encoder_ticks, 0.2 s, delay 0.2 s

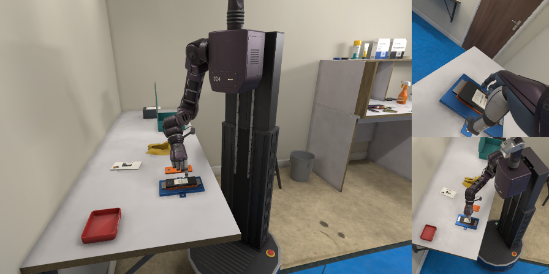R joints -16 25 -20 122 37 -65 -21, 284 -65 816, -10 8 -99, 64 77 0, 44, tips 13 0 100, 13 78 101, 6 37 62, -8 34 55, -18 33 50. Torso joints 756. Base. Camera 858 509 1257, -73 -59 -34, -63 78 -1
1866,2336,1815,3437,2465,1313,1810,44,13,0,100,13,78,101,6,37,62,-8,34,55,-18,33,50,756,0,0,2048

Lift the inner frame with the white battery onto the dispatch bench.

1900,2294,1785,3398,2428,1311,1813,44,13,1,100,13,78,101,6,37,62,-8,34,56,-18,33,50,755,0,0,2048
